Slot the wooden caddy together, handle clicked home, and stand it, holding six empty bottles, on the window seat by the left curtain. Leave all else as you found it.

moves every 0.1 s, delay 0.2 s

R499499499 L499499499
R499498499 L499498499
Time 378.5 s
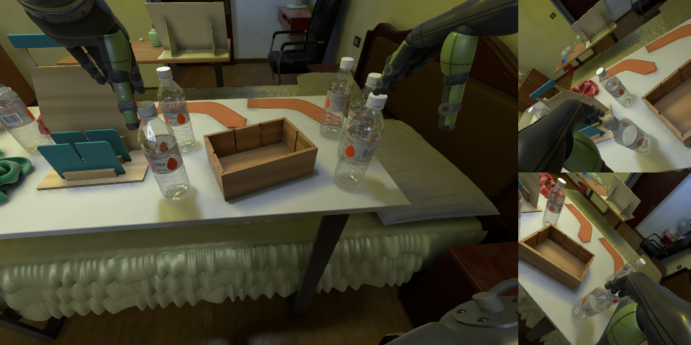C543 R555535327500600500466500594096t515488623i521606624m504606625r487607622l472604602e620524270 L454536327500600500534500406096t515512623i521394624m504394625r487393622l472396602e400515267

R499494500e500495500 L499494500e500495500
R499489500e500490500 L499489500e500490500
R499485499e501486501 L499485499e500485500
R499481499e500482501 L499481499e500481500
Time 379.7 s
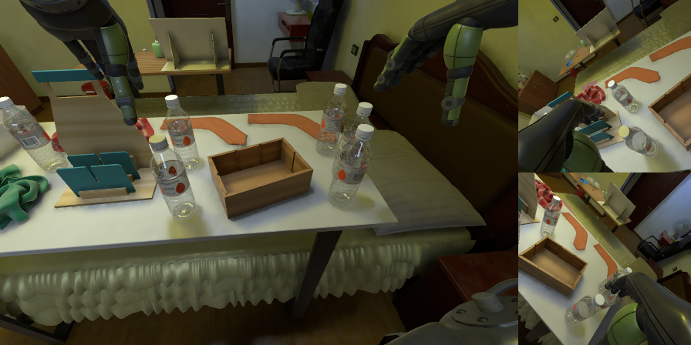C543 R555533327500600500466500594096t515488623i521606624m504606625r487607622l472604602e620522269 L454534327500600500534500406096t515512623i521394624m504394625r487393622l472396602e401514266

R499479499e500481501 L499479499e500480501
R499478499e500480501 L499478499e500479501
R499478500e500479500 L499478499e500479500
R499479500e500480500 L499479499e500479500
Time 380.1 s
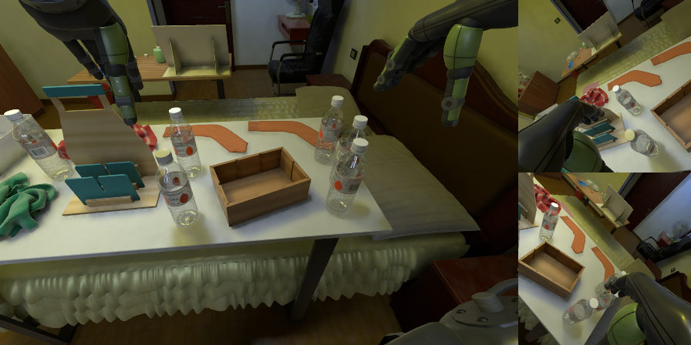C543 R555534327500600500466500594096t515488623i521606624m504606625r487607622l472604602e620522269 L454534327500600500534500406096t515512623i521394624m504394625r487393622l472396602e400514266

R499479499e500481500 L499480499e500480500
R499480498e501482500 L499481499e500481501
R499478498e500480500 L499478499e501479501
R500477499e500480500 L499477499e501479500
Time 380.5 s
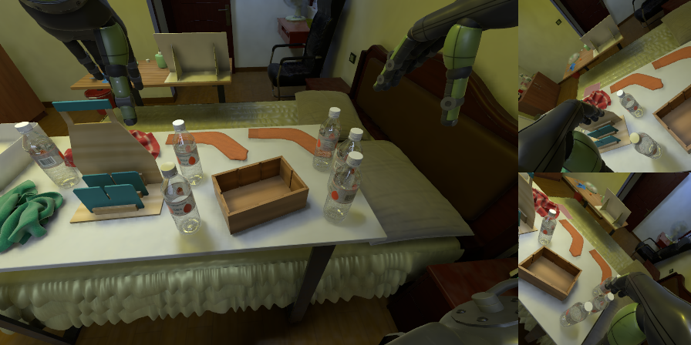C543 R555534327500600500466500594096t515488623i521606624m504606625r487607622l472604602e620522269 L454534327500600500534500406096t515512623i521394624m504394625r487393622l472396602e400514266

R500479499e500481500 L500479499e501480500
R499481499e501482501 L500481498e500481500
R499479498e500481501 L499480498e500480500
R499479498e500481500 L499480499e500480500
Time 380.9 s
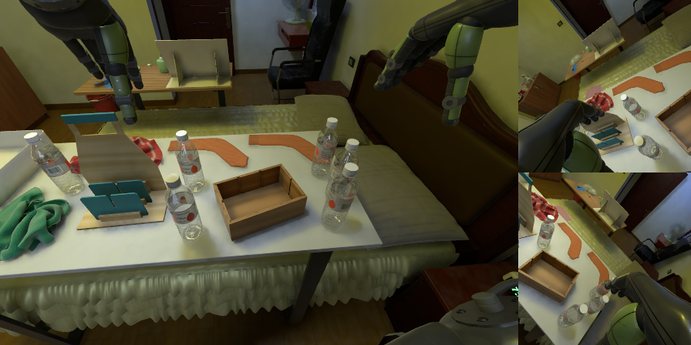C543 R555534327500600500466500594096t515488623i521606624m504606625r487607622l472604602e620522269 L454534327500600500534500406096t515512623i521394624m504394625r487393622l472396602e401514266

R499480499e500481500 L499480499e500481500
R499482499e501483501 L499482498e500482501
R499485498e502486502 L499485498e498483501
R499489498e502490502 L499490498e499487501
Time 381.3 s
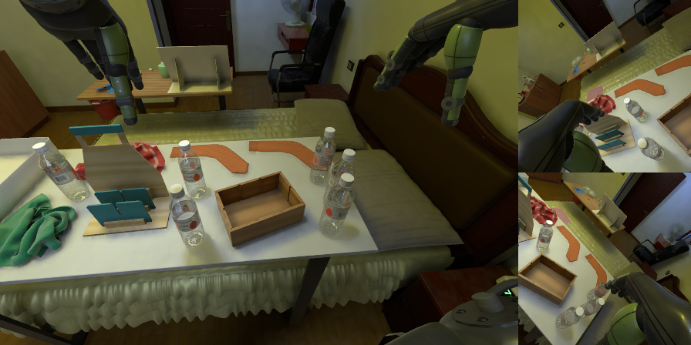C543 R555534327500600500466500594096t515488623i521606624m504606625r487607622l472604602e620522269 L454534327500600500534500406096t515512623i521394624m504394625r487393622l472396602e400514266

L499495499
hold
L500498498
hold
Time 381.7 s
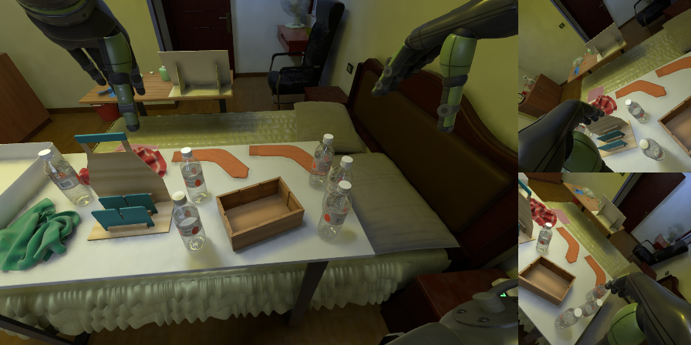C543 R555536327500600500466500594096t515488623i521606624m504606625r487607622l472604602e621524270 L454536327500600500534500406096t515512623i521394624m504394625r487393622l472396602e400515266

hold
hold
hold
Li501500500m501500500r500516501l500505502
Li502500500r500543492l502529507
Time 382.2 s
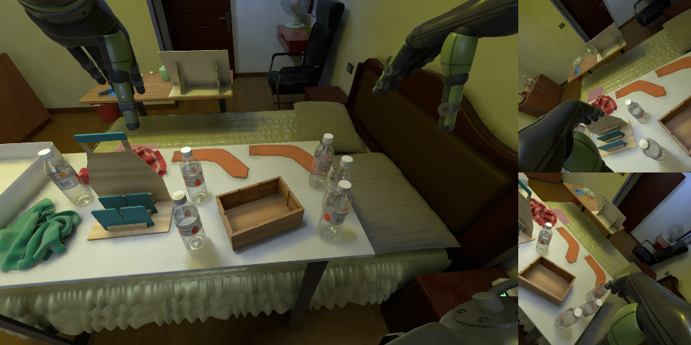C543 R555536327500600500466500594096t515488623i521606624m504606625r487607622l472604602e621524270 L454536327500600500534500406096t515512623i521394624m504394625r487394622l472396602e400515266

Li502500500m502500500r502562465l506558491
Lr503548448l507558463
Ll505533455
Ll501507467
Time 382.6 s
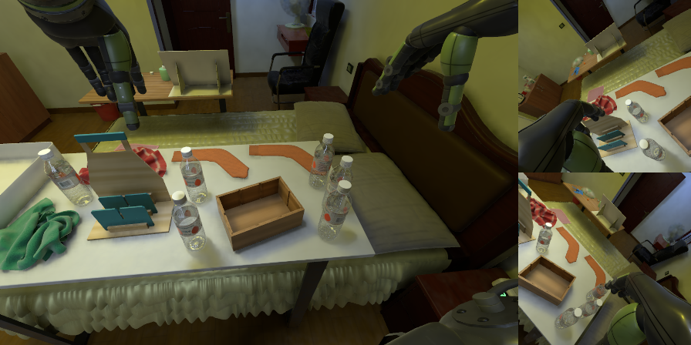C543 R555536327500600500466500594096t515488623i521606624m504606625r487607622l472604602e621524270 L454536327500600500534500406096t515512623i523395624m506394625r489457589l478454594e400515266

Lr500500495l500500489
Lr500499495l500500495
L499499498 B503504496
Lr500500498 B510514489
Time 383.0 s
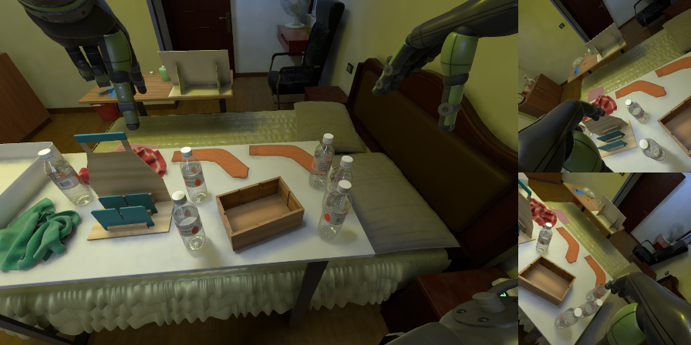C543 R555536327500600500466500594096t515488623i521606624m504606625r487607622l472604602e621524270 L454536327500600500534500406096t515512623i523394624m506394625r490460569l479462562e400515266

B519525480
B526534472
B532542465
B536547462
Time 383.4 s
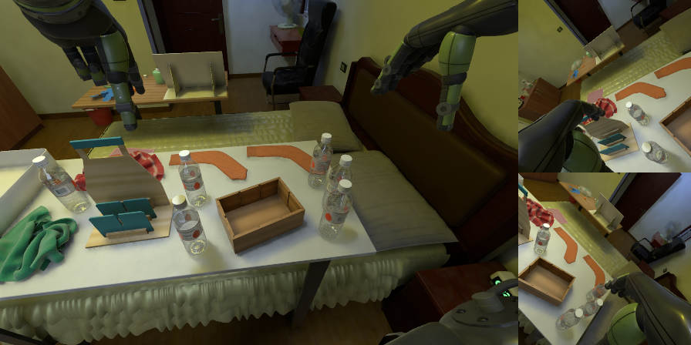C543 R554535327500600501466499594096t515488623i521606624m504606625r487607622l472604602e620523271 L453535326500600500534500406096t515512623i523394624m506394625r490460567l478461560e400515264

B538548460
B537547461
B534543464
B529537469
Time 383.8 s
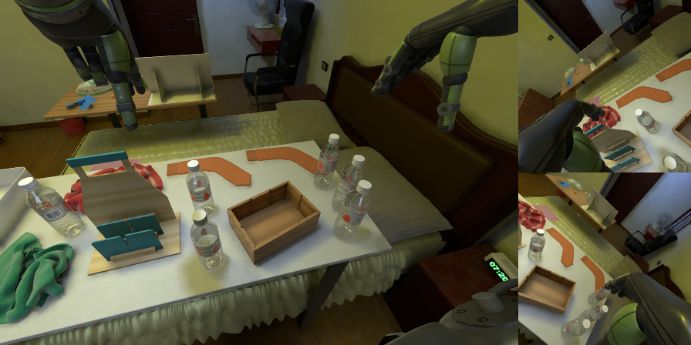C543 R555535327500600500466500594096t515488623i521606624m504606625r487607622l472604602e622524270 L454536327501600500534500406096t515512623i523394624m506394625r490460567l478461560e401515267

B522529475
B514519484
hold
hold
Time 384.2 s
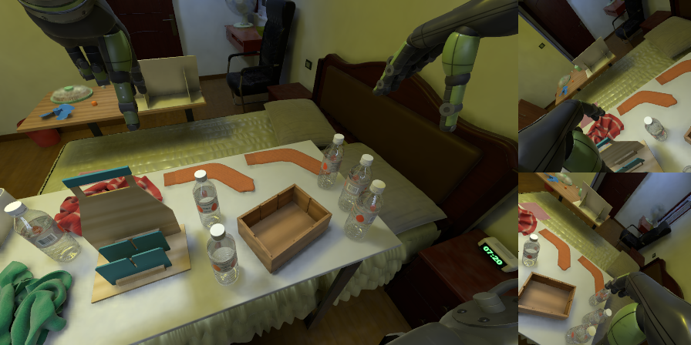C543 R556535327500600500466500594096t515488623i521606624m504606625r487607622l472604602e623524269 L455536326501600500534500406096t515512623i523394624m506394625r490460567l478461560e403515265

hold
hold
hold
hold
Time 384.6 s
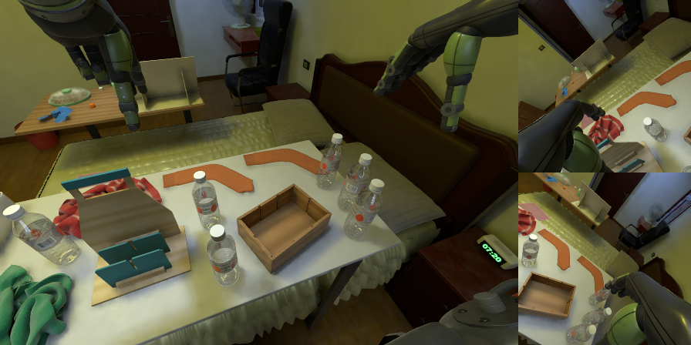C543 R555536327499600500466499594096t515488623i521606624m504606625r487607622l472604602e619524270 L455535326500600500534500406096t515512623i523394624m506394625r490460567l478461560e399515267

hold
hold
hold
hold
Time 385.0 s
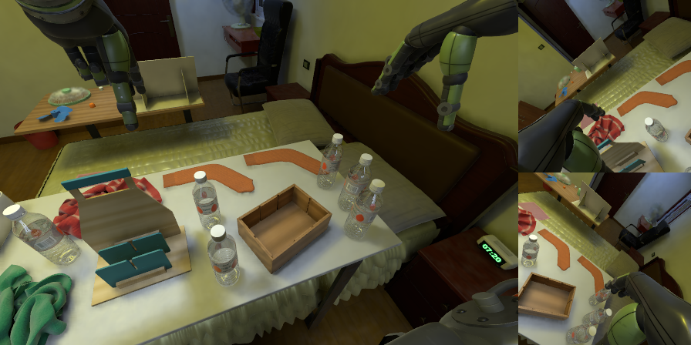C543 R555535327500600500466500594096t515488623i521606624m504606625r487607622l472604602e621524269 L454536326500600500534500406096t515512623i523394624m506394625r490460567l478461560e401515266

L494512500t500496501i500506501m500505500
L487526502501500500500t500488501i500515501m500512500
L482535503i501514501m500512500
L481539502502499500500t500487500i501511500m500512500
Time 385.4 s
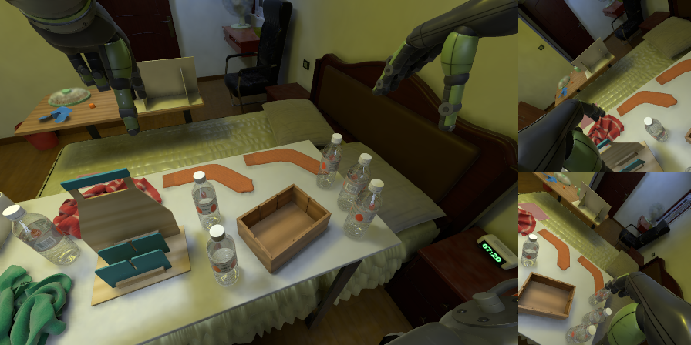C543 R555536327500600500466500594096t515488623i521606624m504606625r487607622l472604602e620524270 L452541327500600500534500406092t515507624i523402626m506399625r490460567l478461560e396519266

L482540500502499501500t500488500i500511500m500512500
L483540499502500501500t500487500i500511500m500512500
L483540497502500501500t500487500i500511500m500512500e482522490
L482540495502499501500t500488500i500512500m500512500e483520488
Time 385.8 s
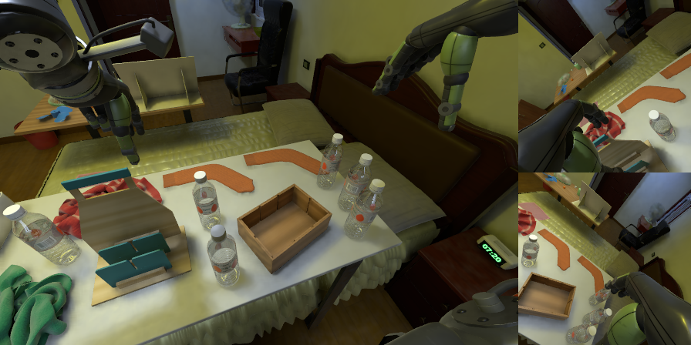C543 R555536327500600500466500594096t515488623i521606624m504606625r487607622l472604602e621524269 L445559328499600503535503406060t515491624i524418626m506415625r490460567l478461560e389529264

L481540493502499501500t500490500i500512500m500512500e483522487
L481540491t500491500i500506500m500512500e483522485
L481539488502500501500t500492500i500506500m500505500
L482538486t500497500m500504500
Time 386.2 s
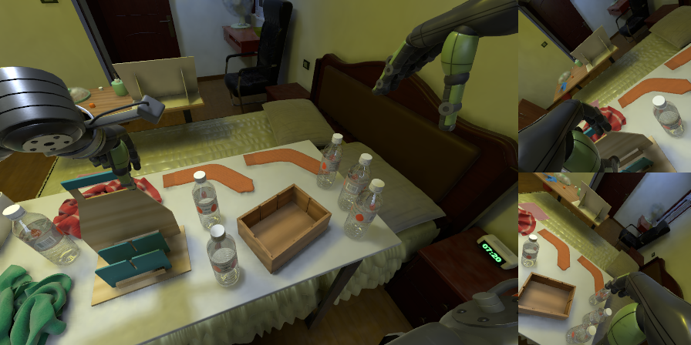C543 R555535327500600500466500594096t515488623i521606624m504606625r487607622l472604602e621524270 L437577326498600505536506407033t515478624i524431626m506430625r490460567l478461560e381538258

L483538485502499501500t500497500
L483538484502499501500t500498499i500503499m500503499r500500499
L483538483t500491498i499504498m500505498r500500497l501499498
L483538484502500501500t500499500i500499500m501500500r500500499l501500500e489518478
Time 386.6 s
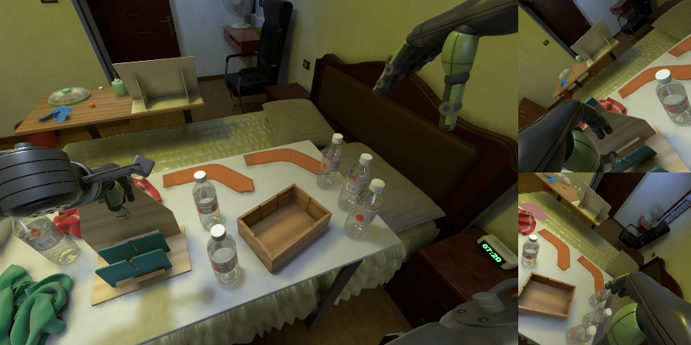C543 R555535327500600500466500594096t515488623i521606624m504606625r487607622l472604602e621524270 L428596320497600509536509407023t515473624i524436625m506435625r490460566l478461560e375549249

Re500500501 L483540484m500499501e491517478
L483539485502499501500r500500501l500500501
L483538486m500499500
L484537487501500500500
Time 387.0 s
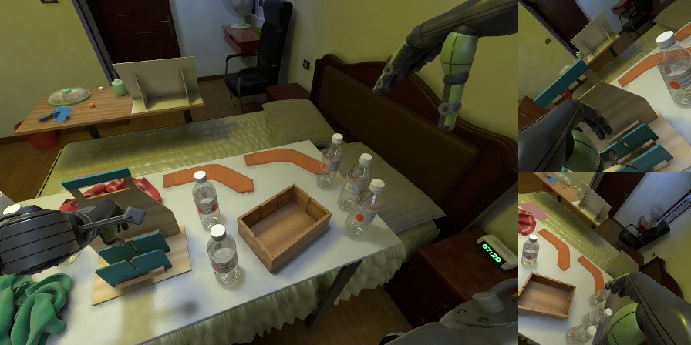C543 R555535327500600500466500594096t515488623i521606624m504606625r487607622l472604602e621524270 L422611315495599511537512408022t515472624i524434625m506435625r490460566l479461560e371557240

L486531490
L489523492
L494511495
L499503498
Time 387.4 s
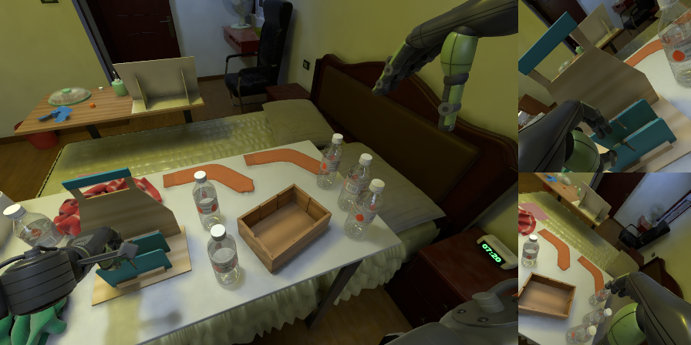C543 R555535327500600500466500594096t515488623i521606624m504606625r487607622l472604602e621524270 L416625311496599512537513408023t515472624i524434625m506434625r490460566l479461560e370563232

hold
hold
hold
hold
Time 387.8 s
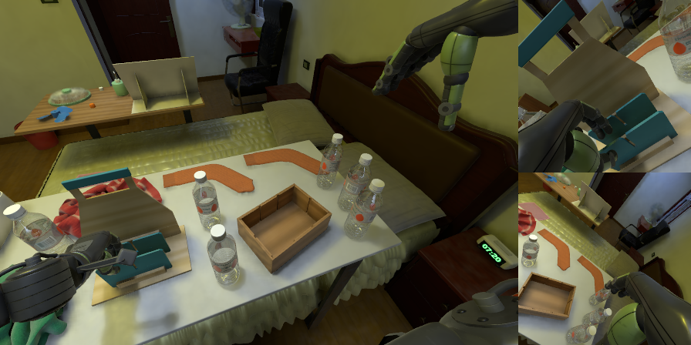C543 R555535327500600500466500594096t515488623i521606624m504606625r487607622l472604602e621524270 L416626310495599512537513408023t515472624i524434625m506434625r490460566l479461560e369564232

L499498499
L499497499
hold
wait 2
L500508501t500495500i500505500m500505500
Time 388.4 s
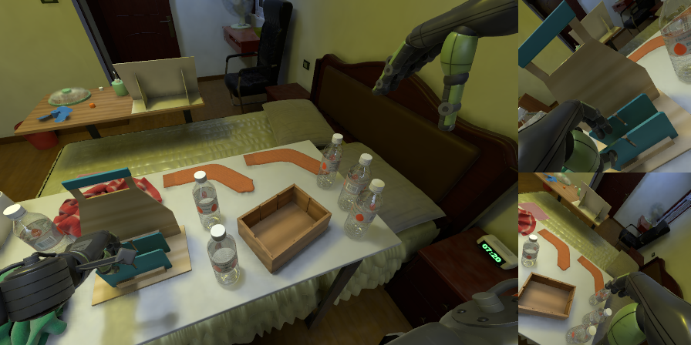C543 R555535327500600500466500594096t515488623i521606624m504606625r487607622l472604602e621524270 L415626310496599512537513408023t515472624i524434625m506434625r490460566l479461560e369564232

L500517502501500501500e502504507
L500522502i500506500e503508507
L500521501t500496500i500506500m500505500
L500513499t500496500i500506500m500505500
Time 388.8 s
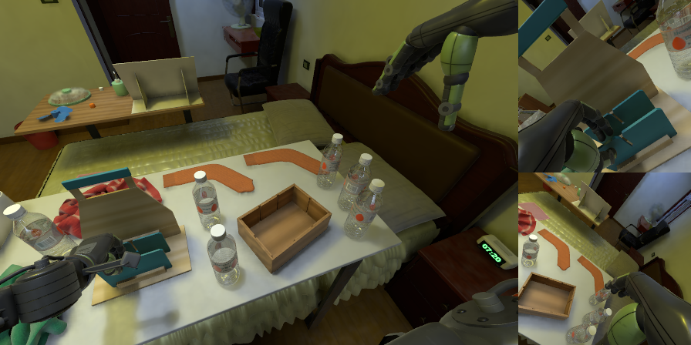C543 R555535327500600500466500594096t515488623i521606624m504606625r487607622l472604602e621524270 L415632311495599513537514408014t515468624i524439626m506439625r490460566l479461560e370566234

Li500506500m500505500
Lt500496500i500506500m500505500
Lt500496500i500505500m500505500
Lt500496500m500505500
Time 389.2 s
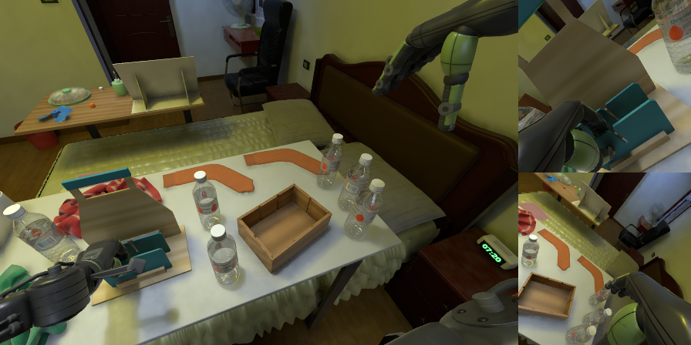C543 R555535327500600500466500594096t515488623i521606624m504606625r487607622l472604602e621524270 L416636311495599513537514408004t515464624i524446626m506445625r490460566l479461560e371568234

Lt501486495i498508497m499506497r500500499l500500499
Lt503471485i496515492m499512492r500500497l500500497
Lt506460476i494521489m498517488l501500497
Lr500500497
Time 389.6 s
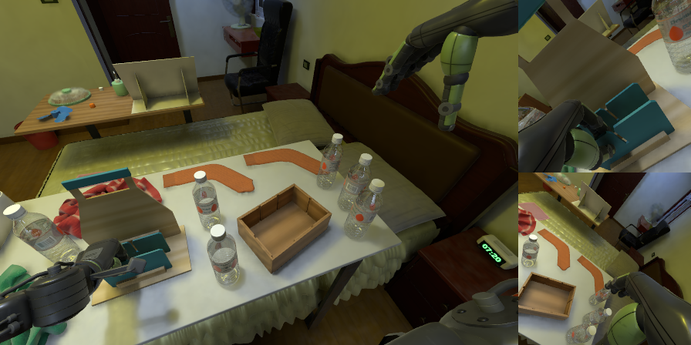C543 R555535327500600500466500594096t515488623i521606624m504606625r487607622l472604602e621524270 L415636311495599513537514408000t515462624i525448626m507448625r490460565l479461558e371568234

L500497499t505461477i492521489m496518489r500500497l501499498
L500488499t506462478i493522489l500500498
L500477499r500500497l500500498
L501469500r500500497l500500498
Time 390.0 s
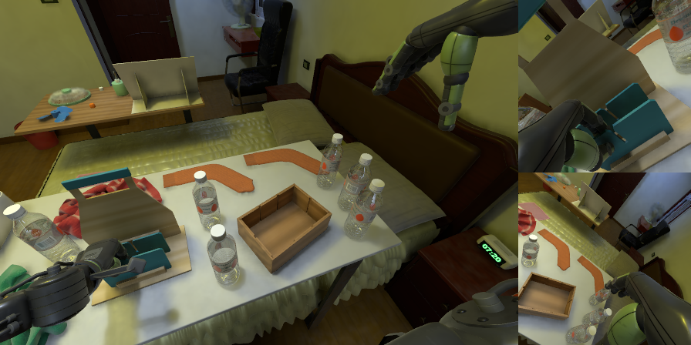C543 R555535327500600500466500594096t515488623i521606624m504606625r487607622l472604602e621524270 L415634311495599513537514408000t515460623i524448626m507448624r490460561l479460555e370567234

L503465501
L511461505r500499498l500499498e501483511
L520459510e505482523
L529462514500503500500e509483531
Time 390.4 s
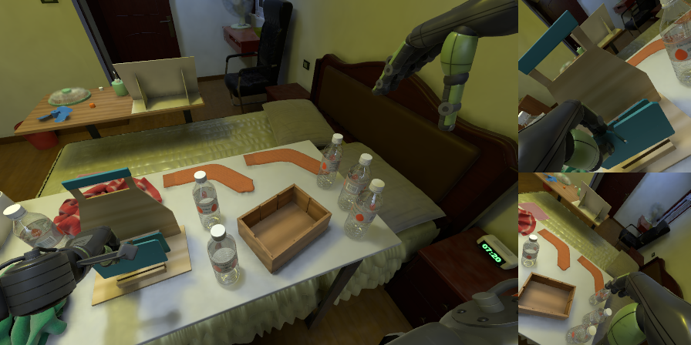C543 R555535327500600500466500594096t515488623i521606624m504606625r487607622l472604602e621524270 L418619312495599513537514408000t515461623i525449626m507448625r491460558l479460553e370561235

L536467517500508500500r499499499l500499499e512484534
L540473518500513500500
L542477519500515500500
L544481519500517501500r500499499l500499499
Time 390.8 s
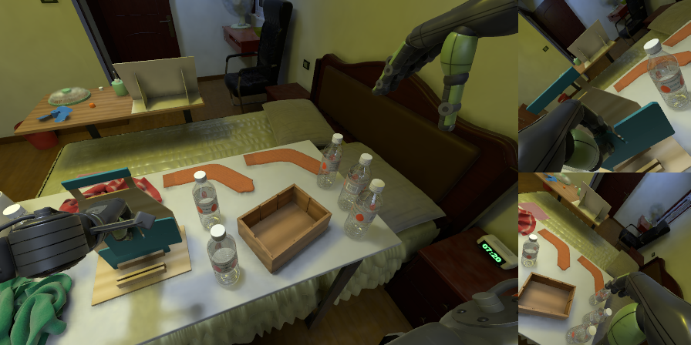C543 R555535327500600500466500594096t515488623i521606624m504606625r487607622l472604602e621524270 L432605319496599513526514404000t515461623i525449626m507448625r490459557l478459552e374554248

L545486519500517501500e521492533
L547489519501517500500e522491531
L547492519501517500500
L547495518501517501500
